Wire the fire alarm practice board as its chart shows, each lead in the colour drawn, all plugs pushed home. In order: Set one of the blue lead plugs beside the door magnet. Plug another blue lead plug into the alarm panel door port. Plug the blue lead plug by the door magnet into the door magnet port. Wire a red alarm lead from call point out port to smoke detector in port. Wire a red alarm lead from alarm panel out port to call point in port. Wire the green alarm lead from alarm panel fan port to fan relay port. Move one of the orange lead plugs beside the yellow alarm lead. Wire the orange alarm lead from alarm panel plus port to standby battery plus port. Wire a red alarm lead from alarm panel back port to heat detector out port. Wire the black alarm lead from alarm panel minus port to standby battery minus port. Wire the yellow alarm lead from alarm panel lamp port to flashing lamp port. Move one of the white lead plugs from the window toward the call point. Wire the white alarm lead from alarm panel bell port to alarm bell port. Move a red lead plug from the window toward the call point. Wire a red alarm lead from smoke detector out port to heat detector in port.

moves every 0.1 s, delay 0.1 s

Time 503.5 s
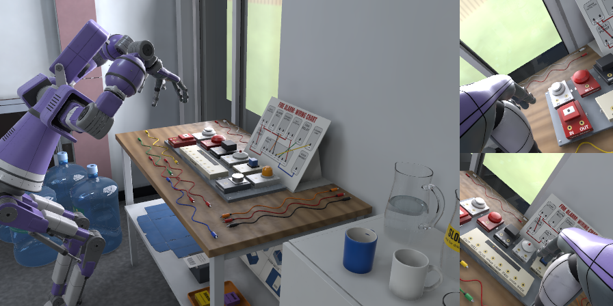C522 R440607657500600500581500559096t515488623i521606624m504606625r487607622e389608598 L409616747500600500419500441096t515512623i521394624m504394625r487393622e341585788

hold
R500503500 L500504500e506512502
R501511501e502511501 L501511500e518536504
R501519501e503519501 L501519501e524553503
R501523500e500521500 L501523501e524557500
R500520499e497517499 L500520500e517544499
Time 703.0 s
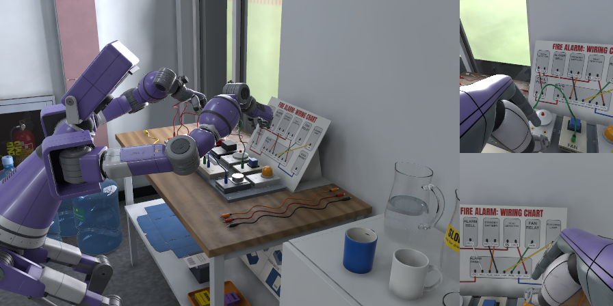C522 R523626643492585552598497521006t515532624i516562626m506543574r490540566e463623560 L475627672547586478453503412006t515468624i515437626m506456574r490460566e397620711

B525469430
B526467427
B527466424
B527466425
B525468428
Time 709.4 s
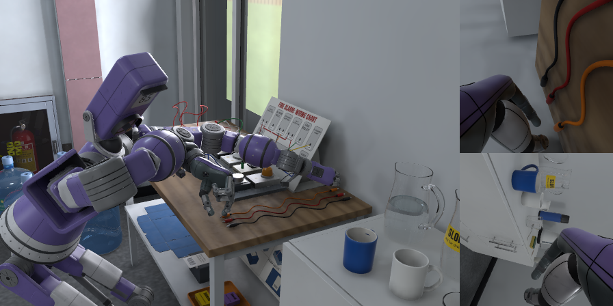C522 R491628486502550413600500502006t515532624i516562626m506543574r490540566e436598459 L594679636555550567423500563006t515468624i515437626m506456574r490460566e480638642

L501515500
L500515501
L499512502501500500500
L498508503
L498506501
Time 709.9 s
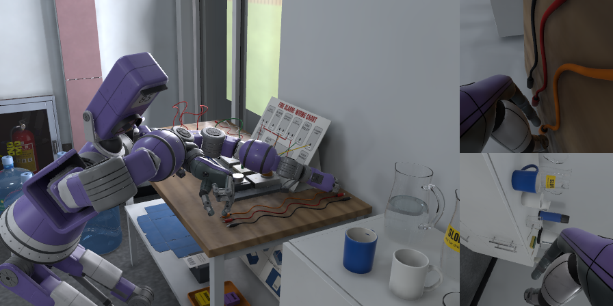C522 R491628486502550413600500502006t515532624i516562626m506543574r490540566e436598459 L594685637555550567423500563006t515468624i515437626m506456574r490460566e480642641

L499503501
hold
hold
Lt500495500i501507500
hold
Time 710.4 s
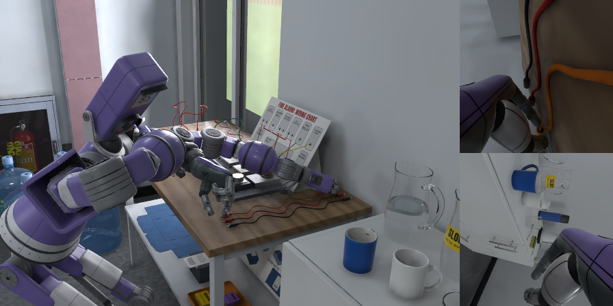C522 R491628486502550413600500502006t515532624i516562626m506543574r490540566e436598459 L594687637555549567423500563006t515468624i515437626m506456574r490460566e480643641

Lt500495500i501508499
Lt500499499
Lt501494498i502510497m500500499r500500499
Lt501490496i502514495m500500497r500500497
Lt501488496i502515495
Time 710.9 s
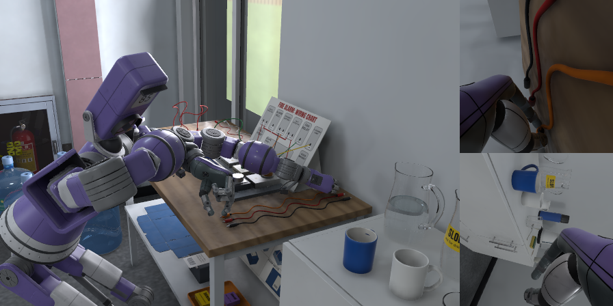C522 R491628486502550413600500502006t515532624i516562626m506543574r490540566e436598459 L594687637555549567423500563001t515465624i516441626m506456574r490460565e480643641

Lm500500497r500500497
Lm500500497r500500497
Lm500500497r500500497
Lm500500497r500500497
L499500500
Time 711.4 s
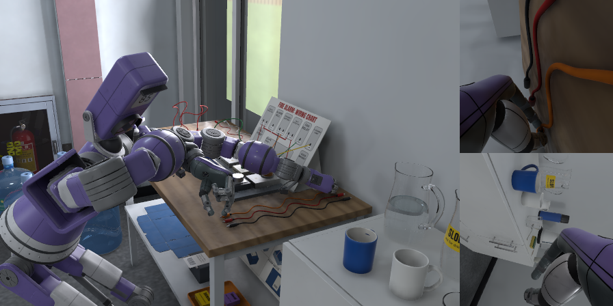C522 R491628486502550413600500502006t515532624i516562626m506543574r490540566e436598459 L594687637555549567423500563000t515464624i516442626m507456569r490460560e480643641

L498496499m500500497r500499497
L496488498
L493479495t501493498i501509497m500500497
L488471491500501500500t501496499i501506498m500499498r500498499
L485463489t501495499m500499500r500499501e494478518
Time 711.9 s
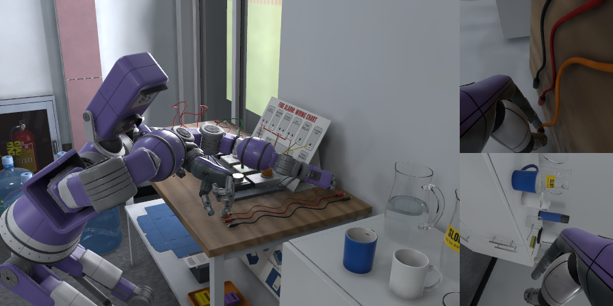C522 R491628486502550413600500502006t515532624i516562626m506543574r490540566e436598459 L592682636555550567423500563001t515465624i516442626m507456565r490459557e479640644

L482459487t501494499i501507498m500500501e494475516
L480456485t500492498i501508498
L479455485500501500500t501491497i502509497
L479454484t501490497i502511496m500500499r500499499
L480454484t501489497i502512496
